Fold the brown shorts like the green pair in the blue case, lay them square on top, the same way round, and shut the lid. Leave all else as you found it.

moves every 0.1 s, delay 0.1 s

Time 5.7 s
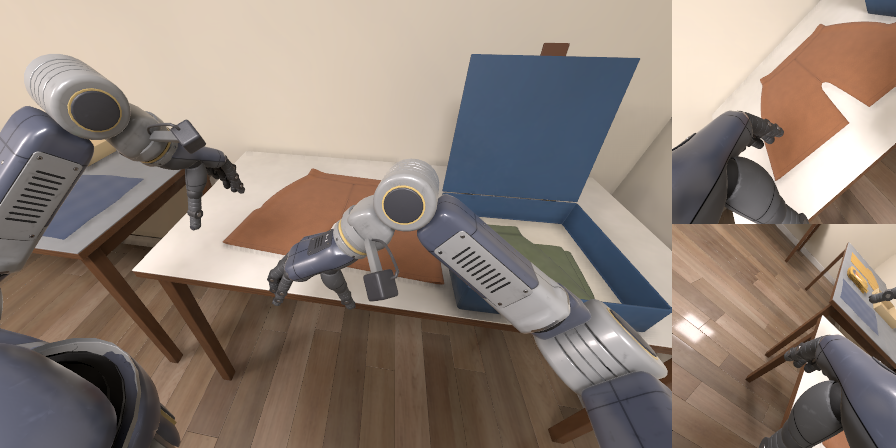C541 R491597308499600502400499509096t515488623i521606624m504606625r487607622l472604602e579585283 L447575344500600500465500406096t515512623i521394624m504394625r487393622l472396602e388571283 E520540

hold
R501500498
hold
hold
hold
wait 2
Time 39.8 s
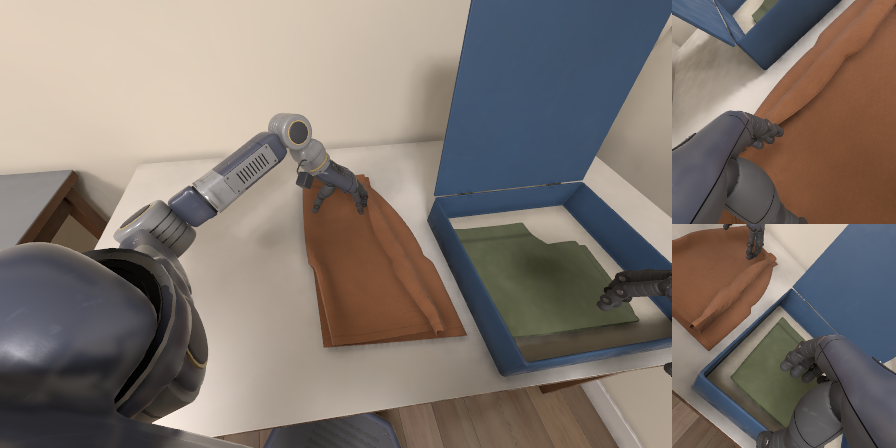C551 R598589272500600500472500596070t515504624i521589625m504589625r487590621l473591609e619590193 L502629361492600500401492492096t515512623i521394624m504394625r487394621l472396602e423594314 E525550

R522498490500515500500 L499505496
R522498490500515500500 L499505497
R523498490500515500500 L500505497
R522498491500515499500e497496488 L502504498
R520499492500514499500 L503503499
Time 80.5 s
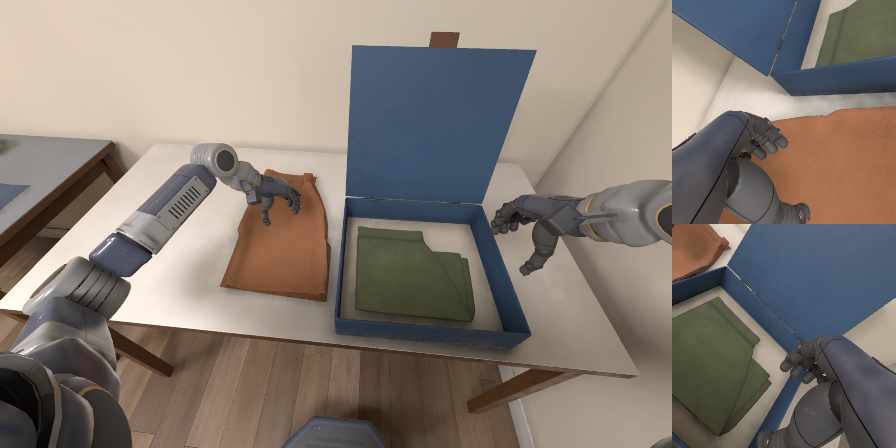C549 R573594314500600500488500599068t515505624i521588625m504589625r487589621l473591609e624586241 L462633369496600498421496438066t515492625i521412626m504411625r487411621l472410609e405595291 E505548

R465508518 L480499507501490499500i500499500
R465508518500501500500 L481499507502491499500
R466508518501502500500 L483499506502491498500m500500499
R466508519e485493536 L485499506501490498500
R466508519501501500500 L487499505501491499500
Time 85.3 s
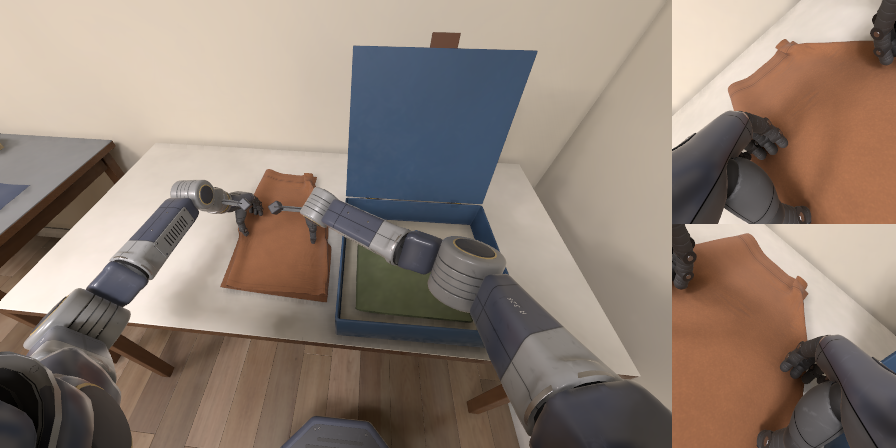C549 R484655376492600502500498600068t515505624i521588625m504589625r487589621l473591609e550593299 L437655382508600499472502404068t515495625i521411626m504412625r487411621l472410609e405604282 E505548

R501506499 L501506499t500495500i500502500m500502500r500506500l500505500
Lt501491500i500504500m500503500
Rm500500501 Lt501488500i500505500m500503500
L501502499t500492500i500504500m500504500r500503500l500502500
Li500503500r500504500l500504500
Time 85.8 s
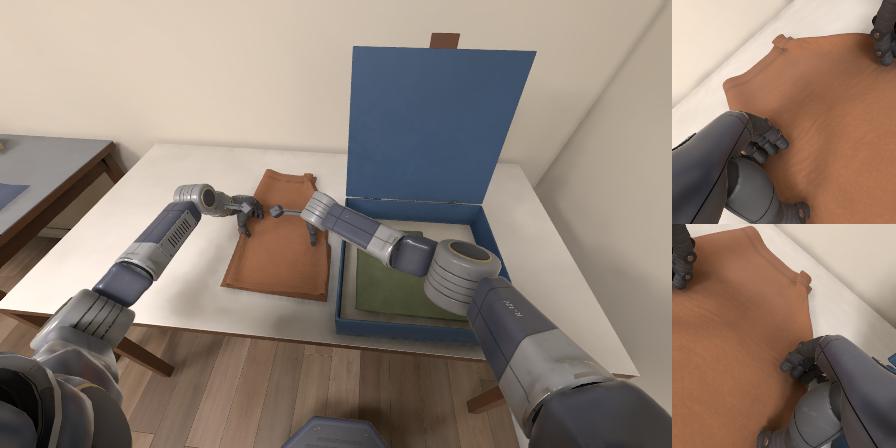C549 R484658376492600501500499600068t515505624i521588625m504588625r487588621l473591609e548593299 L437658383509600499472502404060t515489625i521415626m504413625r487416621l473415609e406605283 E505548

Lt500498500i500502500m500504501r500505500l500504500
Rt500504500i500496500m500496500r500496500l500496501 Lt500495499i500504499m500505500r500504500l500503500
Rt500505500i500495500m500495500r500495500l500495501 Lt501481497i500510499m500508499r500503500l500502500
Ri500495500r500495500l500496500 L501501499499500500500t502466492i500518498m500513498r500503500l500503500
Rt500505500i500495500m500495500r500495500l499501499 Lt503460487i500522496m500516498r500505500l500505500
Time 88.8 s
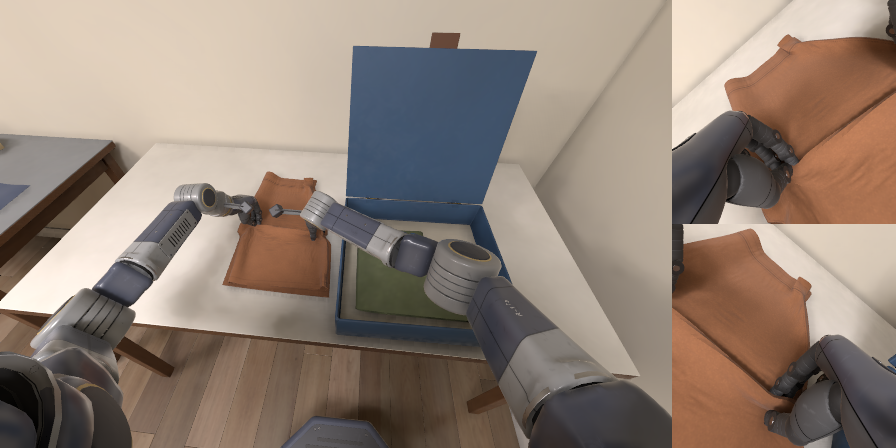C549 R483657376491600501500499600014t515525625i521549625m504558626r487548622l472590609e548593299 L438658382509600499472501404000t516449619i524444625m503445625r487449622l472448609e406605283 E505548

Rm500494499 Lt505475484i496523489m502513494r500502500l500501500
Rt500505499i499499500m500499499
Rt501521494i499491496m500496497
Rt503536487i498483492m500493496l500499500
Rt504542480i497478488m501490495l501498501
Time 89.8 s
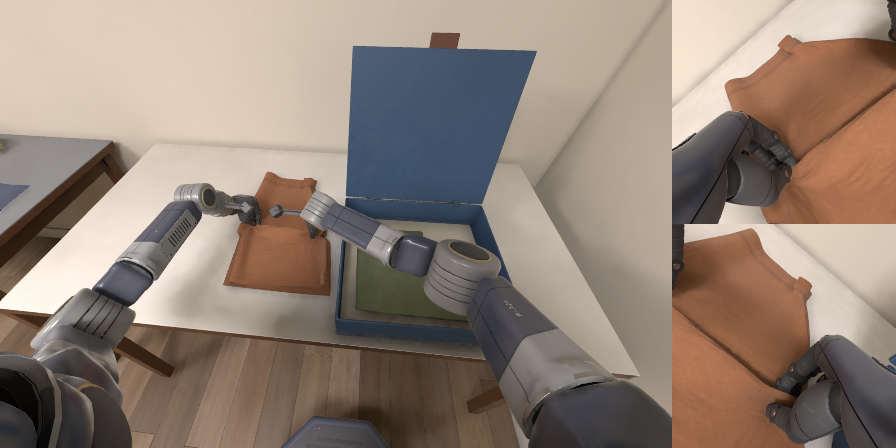C549 R483658376491600501500499600003t517532624i522549625m505552624r487548621l472587610e548593299 L438658382509600499472501404000t514449619i523443626m503445625r487450622l472449609e406605283 E505548

Rt503539480m500490495 L500498499t505481489i497518492m502508496r500497501l499497501
R503500499t504540480i497475487m502490495 L500491499t502508503i498496500m501489501r499482503l496482503
R503499499 L500485499t501542507i499470502m501471502r498465502l498465501
R503498499 L500483500t502551506i499463500m501467500r501459498l502461496e495492503
R502497499m501489495 L501486499t501545501i500468498e496492503
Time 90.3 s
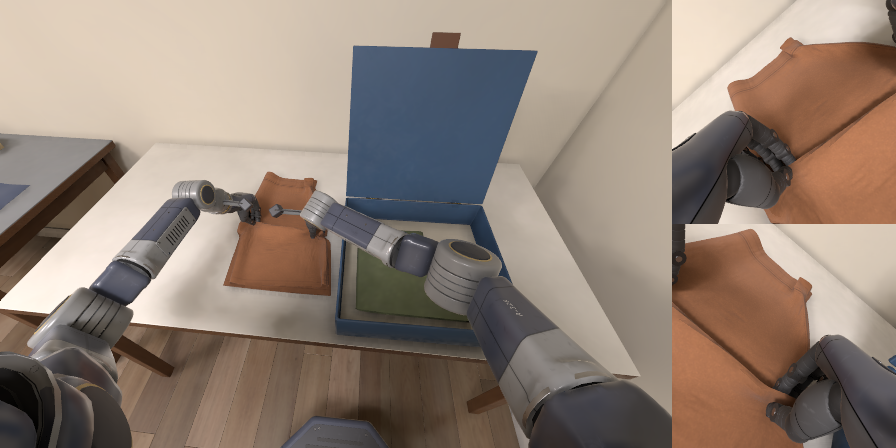C549 R484657376492600501500499600003t517533624i521550625m504551624r487547621l472587610e549593298 L438655382509600498472501404012t515460623i521434627m504432627r486432625l468429612e405604282 E505548

R502496499 L502490499501500500500t500521498i500486498m500485498r502486497
R502496499 L503494498i500496499l501496498
R502496499t504541479 L503496498
R501495499 L503496498
R501495499 L503496498501500500500
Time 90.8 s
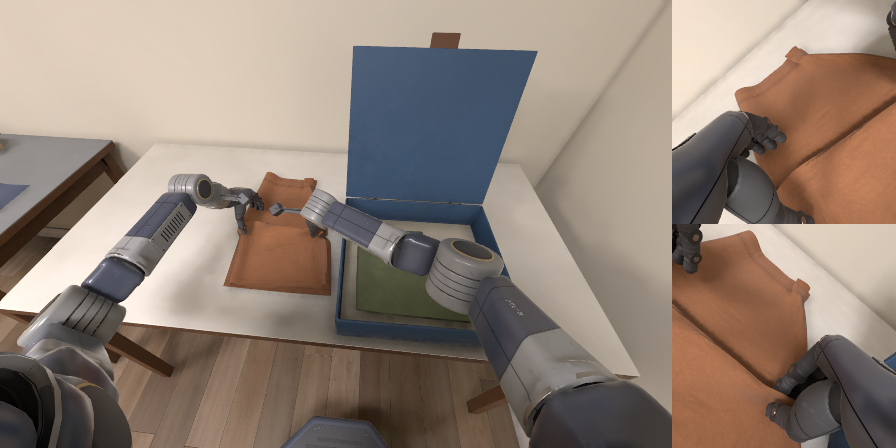C549 R484656375492600501500499600002t517533624i521550625m502549625r487547621l472587610e549593298 L438650382509600499472501404084t515503624i521404625m504404625r488403621l473405607e404603282 E505548

R501495499m503489495 L504496498
R501495498 L504497498
R501495498 L504498498
R501494499m503489494 L505498497
R501494499 L505498497501500500500
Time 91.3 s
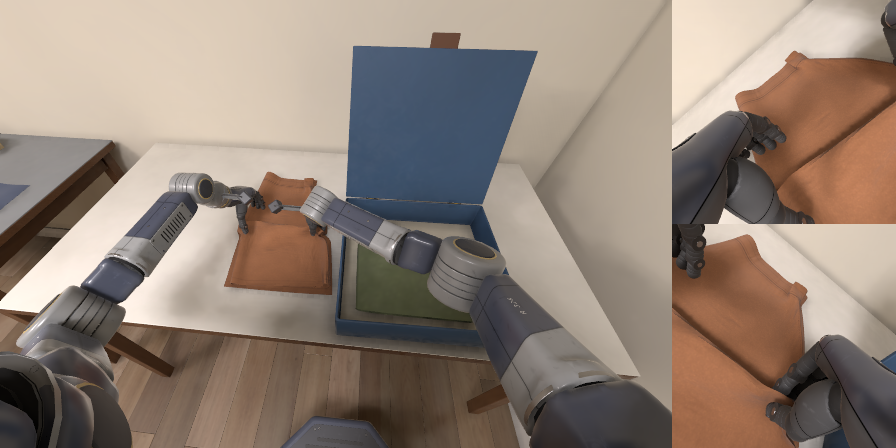C549 R484654375492600501500499600002t517533624i521550625m502549625r487547621l472587610e550592299 L439649382509600500472502404084t515503624i521404625m504404625r488403621l473406607e404603282 E505548

R501494499 L504498498
R501494498t503542478 L503499498
R501493498
R501493499
R501493499
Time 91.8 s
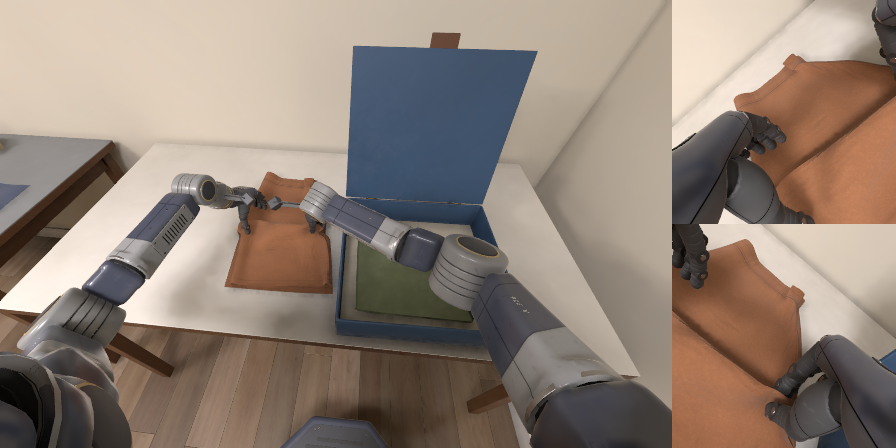C549 R484651375492600501500499600002t518532624i521550625m508549625r487547621l472587610e551591299 L441649381509600501472503404084t515503624i521404625m504404625r488403621l473406607e404603282 E505548

R501493499e500494503
R501492499
R501492499
R502492498
R502493498
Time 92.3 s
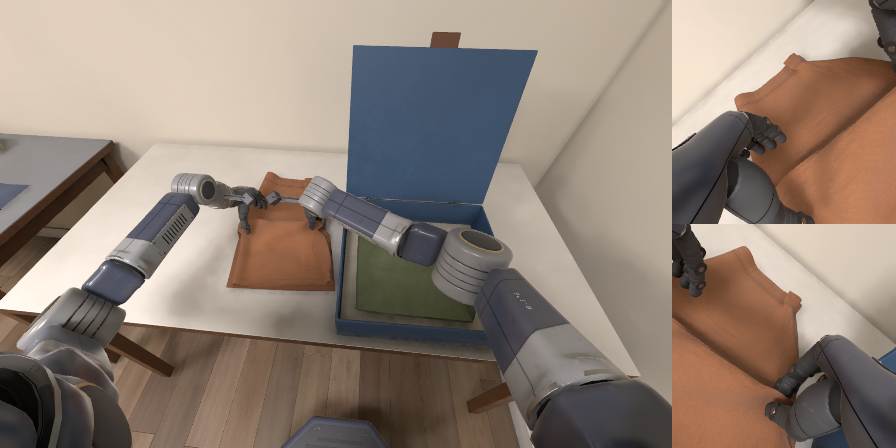C549 R484647376492600501500499600002t518532624i521550625m508549625r487547621l472587610e551589300 L441648381509600501472503404084t515503624i521404625m504404625r488403621l473406607e404603282 E505548

R501496499
hold
hold
hold
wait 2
L501500499t500491500i500508500m500508500r500509500l500506502
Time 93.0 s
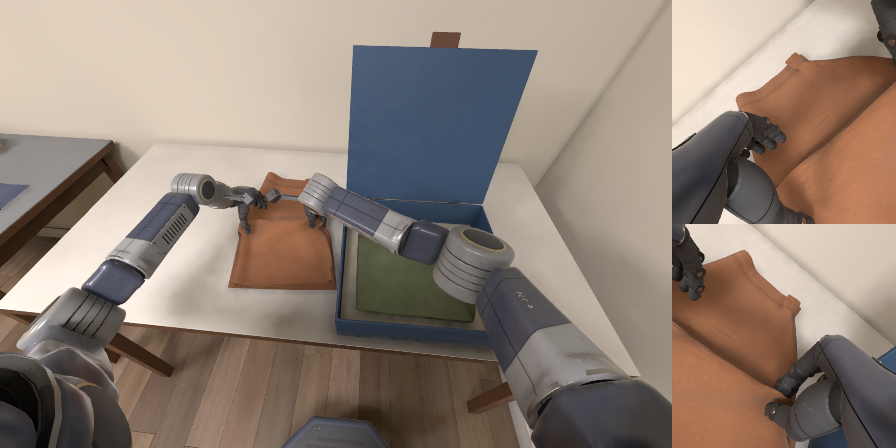C549 R484646376492600501500499600002t518532624i521550625m508549625r487547621l472587610e552589300 L441648381509600501472503404084t515503624i521404625m504404625r488403621l473406607e404603282 E505548

L501501499t500488500i500512500m500512500r500512500
L502503499t500488500i500512500m500512500r500512500l500506501
L502504499t500496500i500502500m500501500r500505500
L501505499500500501500t501482499i500509500m500504500r500504500l499501499
L501506500t500498500i500502500m500501500r500502500l499499498
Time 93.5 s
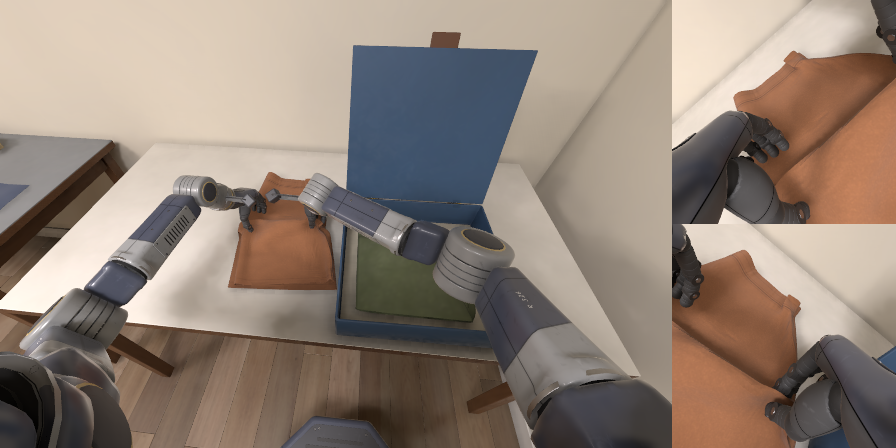C549 R484646376492600501500499600002t518532624i521550625m508549625r487547621l472587610e552589300 L441650381509600500472503404060t515490624i521416625m504415625r488416621l474417611e404604282 E505548

L501506500t501484498i500510499m500508499
L501506500t499505500i500498500m500502500l500502499
L501505499l499499499
L501505499i500496500
L501506499500500501500t500504500
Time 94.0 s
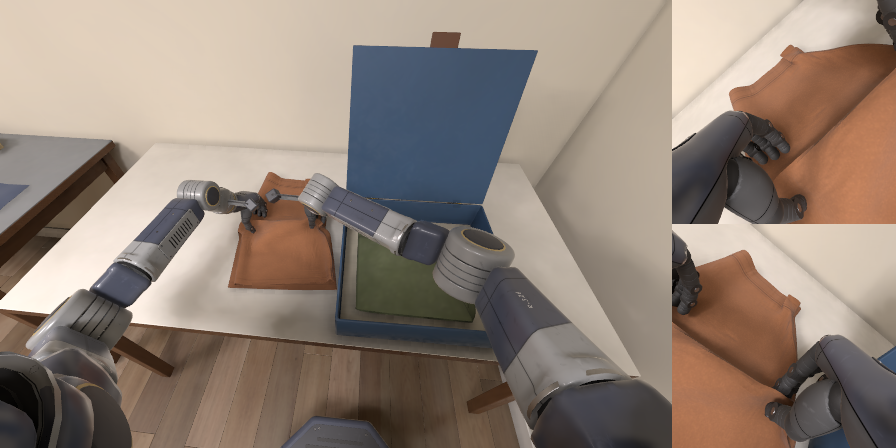C549 R484646375492600501500499600002t518532624i521550625m508549625r487547621l472587610e552589300 L441654381508600500472503404051t515485624i521419625m504419625r488418621l473417609e405605282 E505548

L501506500l500499500
L501505500
L501504499
L501503499
L501502499499500501500
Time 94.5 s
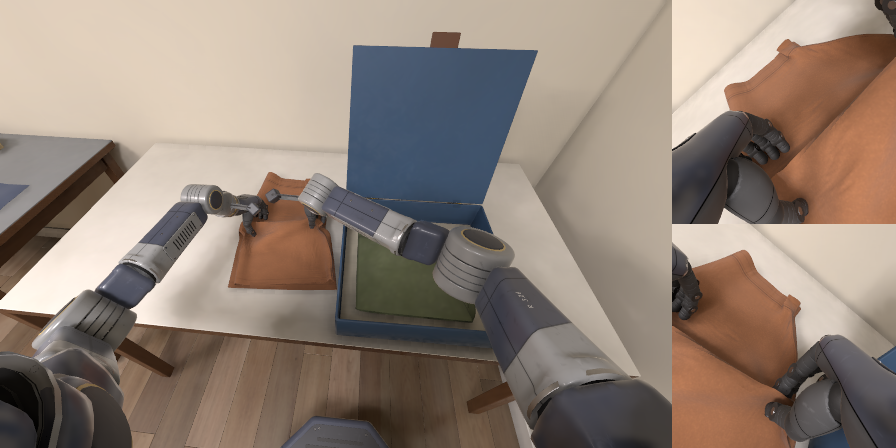C549 R484646375492600501500499600002t518532624i521550625m508549625r487547621l472587610e552589300 L441657382508600500472502404053t515487624i521419625m504419625r488418621l472416609e406606282 E505548

L501501499
Lm500499500
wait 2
Lt499495500i500505500m500505500r500505500l500506500
hold
Lt500495500i500505500m500505500r500505500l500506500
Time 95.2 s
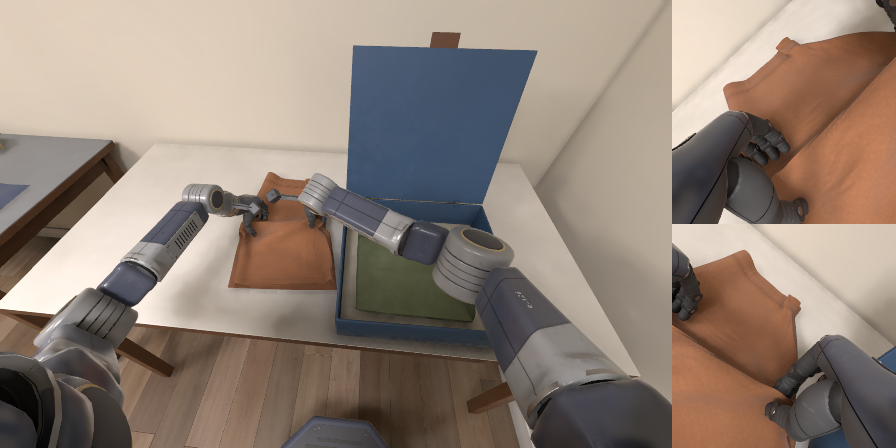C549 R484646376492600501500499600002t518532624i521550625m508549625r487547621l472587610e552589300 L441658382507600499472501404050t515486624i521422625m504421625r488421622l472420609e407605283 E505548

Lt500496500i500505500m500505500r500505500l500506500
Lt500496500i500505500m500505500r500505500l500506500
Lt500496500i500504500m500505500r500505500l500506500
Lt500495500i500504500m500505500r500505500l500505500
Li500504500m500505500r500505500l500505500
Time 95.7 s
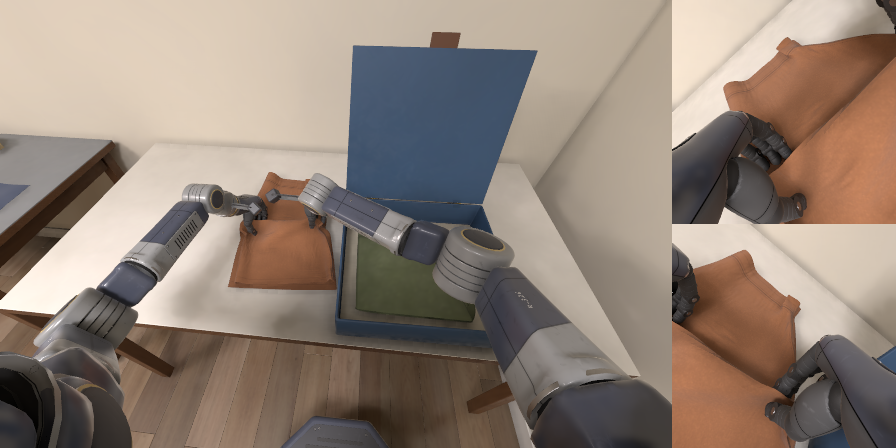C549 R484646376492600501500499600002t518532624i521550625m508549625r487547621l472587610e552589300 L441657382507600499472501404039t515482624i521428625m504427625r488428622l472429609e407605283 E505548

Lt499495500i500504500m500505500r500505500l500505500
Lt499495500i500505500m500505500r500505500l500505500
Lt500494500i500505500m500506500r500505500l500505500
Lt500494500i500505500m500506500r500505500l500505500
Lt500494500i500505500m500506500r500505500l500505500
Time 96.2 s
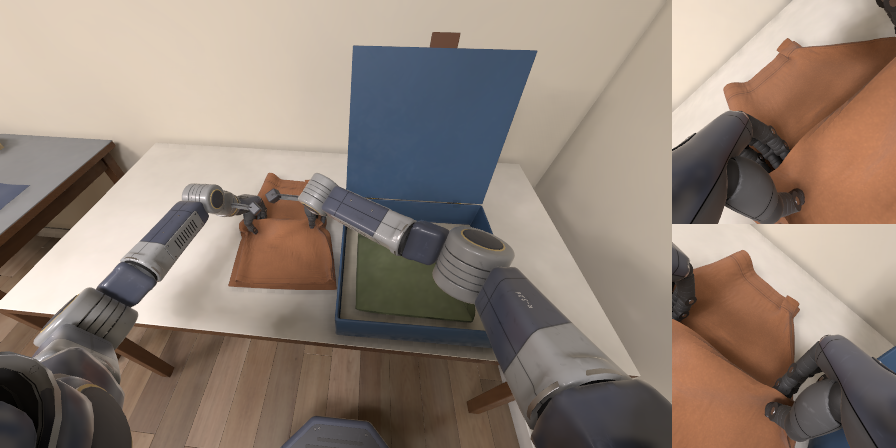C549 R484646376492600501500499600002t518532624i521550625m508549625r487547621l472587610e552589301 L441657382507600500472501404026t515476625i521436625m504434626r488437622l472438609e407605283 E505548

Lt500493499i500505500m500506499r500505500l500505500
L500502498500500500500t500493499i500505500m500507499r500505500l501505500
Lt500493500i500506500m500506500r500505500l501505500
Li500507500m500505500r500505500l500505500
Li500508499m500506499r500505500l500505500
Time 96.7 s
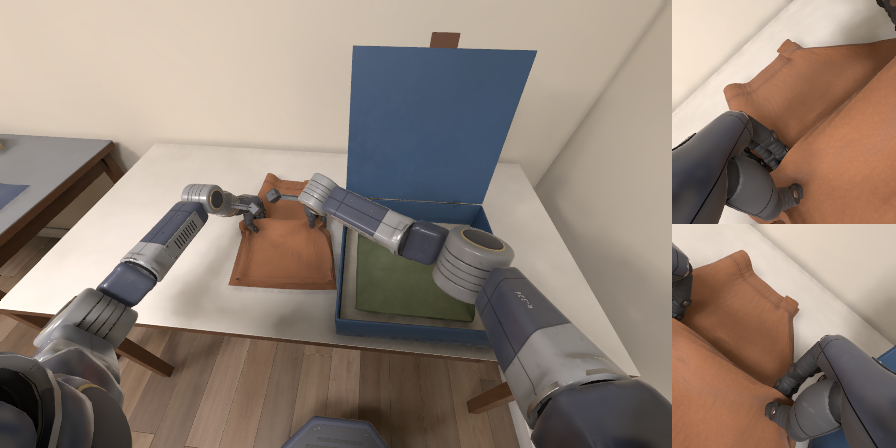C549 R484646376492600501500499600002t518532624i521550625m508549625r487547621l472587610e552589301 L441657382507600500472502404016t516472625i521441626m504440626r488444622l473445609e407606283 E505548

Lt499498499i500509499m500507499r500505500l500505500
Li500509499r500506500l500504500
L501502498i499504499m500505500r500506499
Lm500506500
Lm500506500
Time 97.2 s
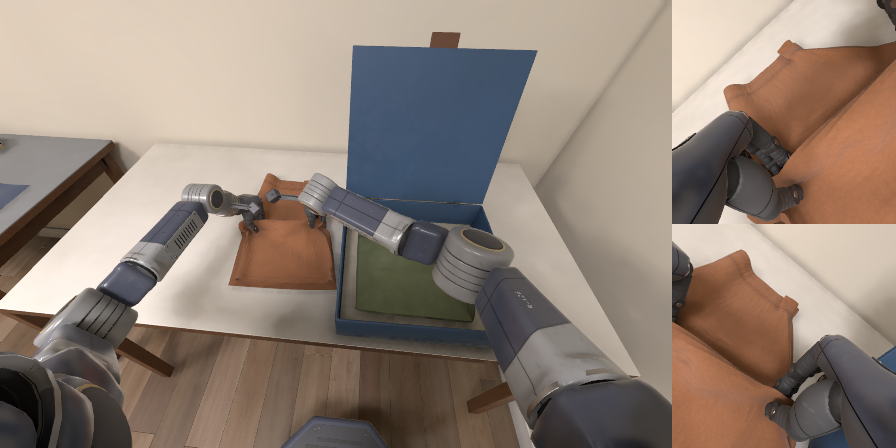C549 R484646376492600501500499600002t518533624i521550625m508549625r487547621l472587610e551589300 L441657382507600500472502404011t515473625i521447626m504448626r487452622l472451609e407605283 E505548

Lt500488498i500507498m500503499
Lt502472491i499516494m501506496r500501500
Lt504459482i498523489m501511493
Lt505456478i497526487m501513493
hold
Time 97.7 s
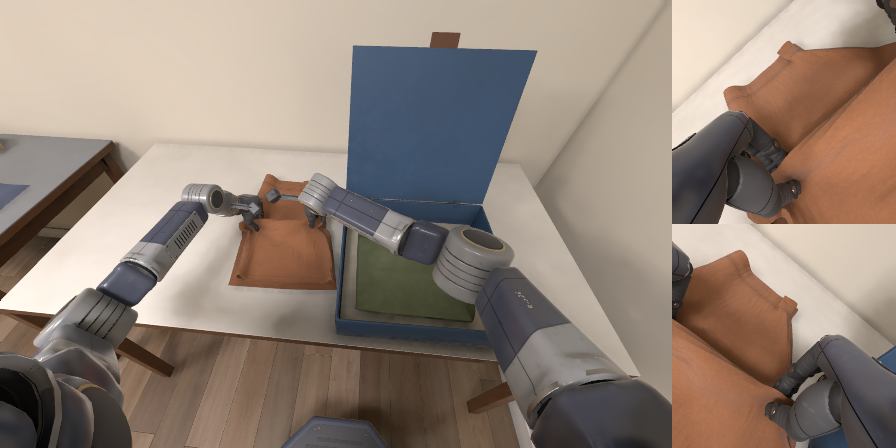C549 R484646376492600501500499600002t518533624i521550625m508549625r487547621l472587610e552589301 L441657382507600500472502404003t515467624i521449626m503449626r487452622l472451609e407606283 E505548

hold
Lt505458478i497527486m501515492
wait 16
L501498498t504463482i497522489m500511494r500498500l499497501
L501494498t501484494i499499500m499494499r499488501l497487502
L501493498t499512500i500479500m499479500r498472501l498474502e497495502
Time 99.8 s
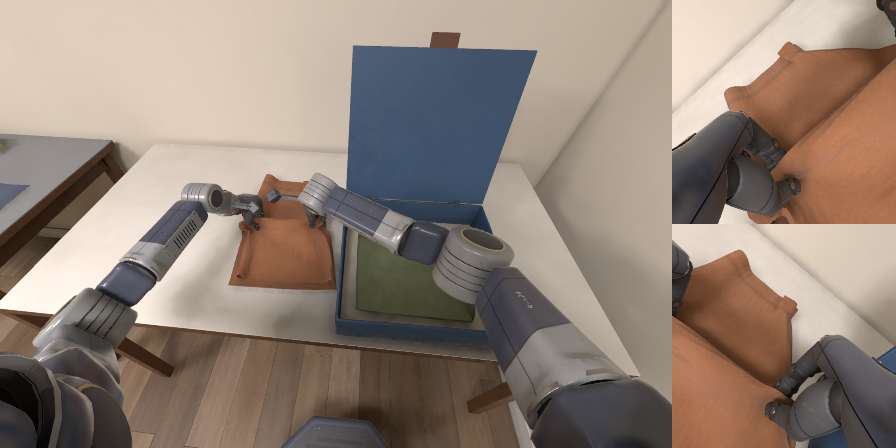C549 R484646376492600501500499600002t518533624i521550625m508549625r487547621l472587610e552589301 L441656382507600500472502404003t516466624i522447626m505448627r487450622l471449610e406605283 E505548

L501494499t499524501i499473499m499475500r499472500l500473500
L501495498t499529501i499474497m500481499r501483499
L501497497t500515500i500486499m500487499r502490498l502491498
L500499497t500504500i500496500l502494498
L500499497t500499500
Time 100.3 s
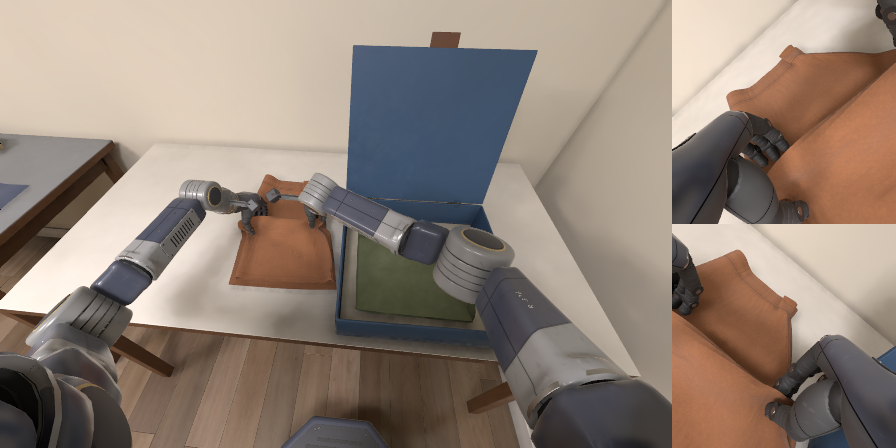C549 R484646376492600501500499600002t518533624i521550625m508549625r487547621l472587610e552589300 L441654381507600500472501404057t515490624i521417625m504420626r487419622l471419610e405604282 E505548

L500499496
hold
L501499496
L501499496
L501499496
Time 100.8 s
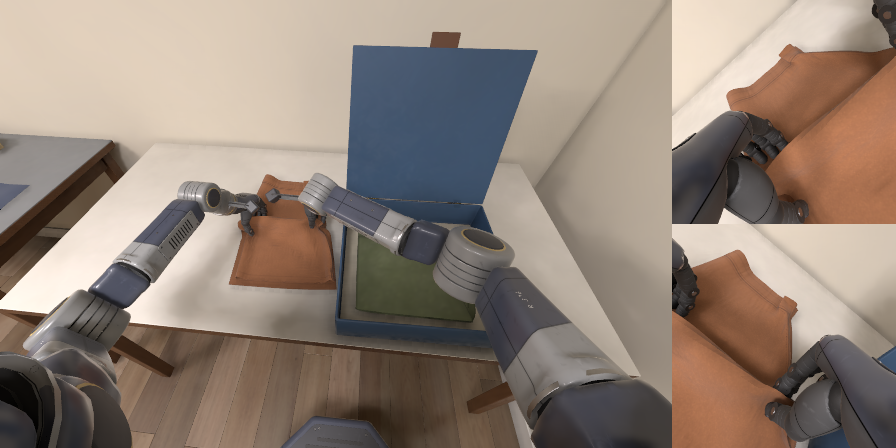C549 R484646376492600501500499600002t518533624i521550625m508549625r487547621l472587610e552589300 L441654380507600500472501404056t515489624i521417626m504417625r487417621l472416609e405605281 E505548

L500499497
L500500497
L500501496
L501501496
L501502497
